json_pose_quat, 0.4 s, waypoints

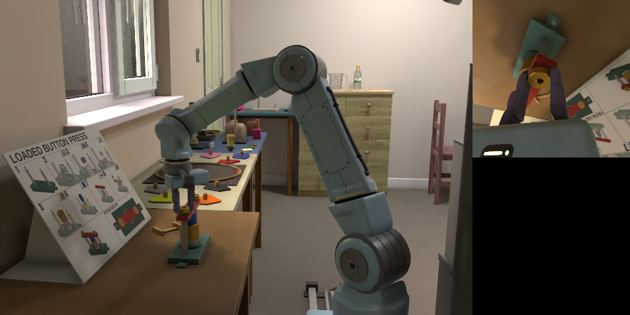R 497 -189 144, 0 0 -100, 75 66 0, 29. Camera 216 930 491, 12 -97 -19, -99 -12 -1
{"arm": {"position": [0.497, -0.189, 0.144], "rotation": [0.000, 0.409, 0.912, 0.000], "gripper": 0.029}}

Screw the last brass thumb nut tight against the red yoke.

{"arm": {"position": [0.501, -0.202, 0.144], "rotation": [0.002, 0.762, 0.647, 0.004], "gripper": 0.022}}
